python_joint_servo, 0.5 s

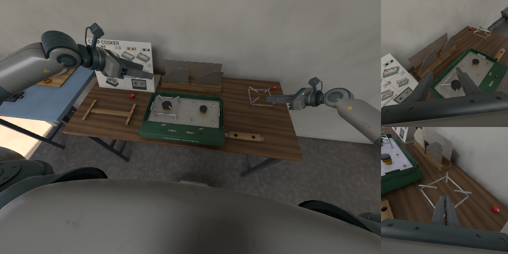R joints 39 65 -49 96 -83 42 -37, 668 -360 145, 51 56 -65, 75 -66 1, 5. L joints 53 74 -49 131 -106 52 17, 575 270 324, 59 -50 -64, -64 -77 0, 69. Torso joints 783. Base. Head 8 60. Camera 121 9 691, 49 7 -87, 14 -99 0
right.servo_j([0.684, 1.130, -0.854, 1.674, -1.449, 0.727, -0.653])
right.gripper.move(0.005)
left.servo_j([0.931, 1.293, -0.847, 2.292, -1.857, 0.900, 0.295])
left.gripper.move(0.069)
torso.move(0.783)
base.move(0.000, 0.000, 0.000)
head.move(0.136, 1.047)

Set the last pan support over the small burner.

right.servo_j([0.703, 1.079, -0.909, 2.027, -1.950, 0.737, -0.026])
right.gripper.move(0.000)
